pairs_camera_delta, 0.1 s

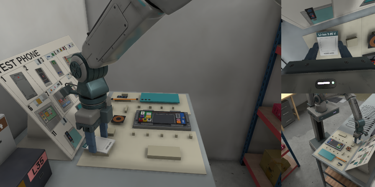R -121 136 552, 0 90 43, 30 -41 86, 57. Camera 390, -1 -90 -44

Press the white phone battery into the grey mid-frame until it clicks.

position x=+0 y=+0 z=+0 rotation rx=-0.1 ry=+0.0 rz=+0.1 grip=-10
